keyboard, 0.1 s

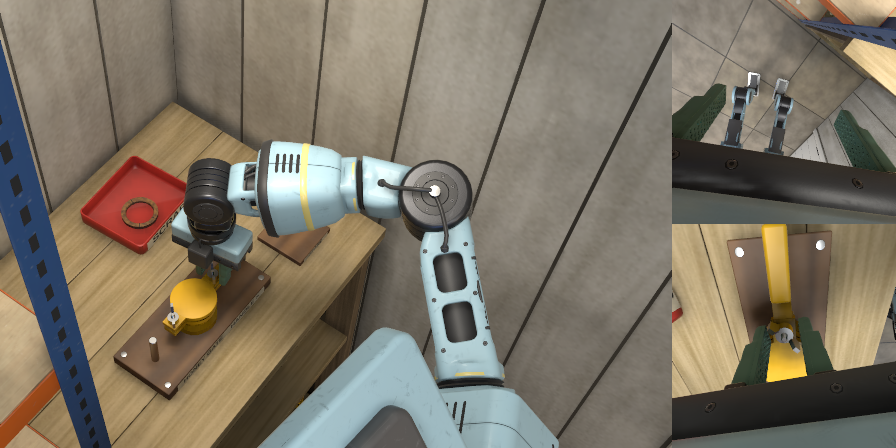R -81 1302 803, 0 100 0, 90 0 -43, 30. L -127 1156 319, 0 100 0, 22 0 98, 110. Base. Camera 2231, 7 82 57, 100 -8 0

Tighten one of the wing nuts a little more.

R> d1 r12 s1
